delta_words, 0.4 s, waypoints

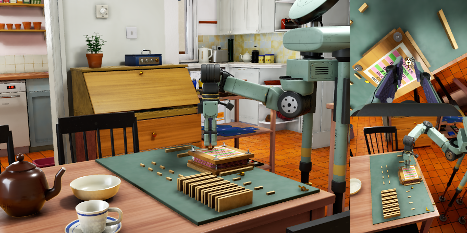R 125 345 1536, 0 100 0, 8 0 100, 27. Base. Camera 1199, 0 16 99, 100 2 0

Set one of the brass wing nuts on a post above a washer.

R left 1 down 18 away 1 cw 1 B500500500
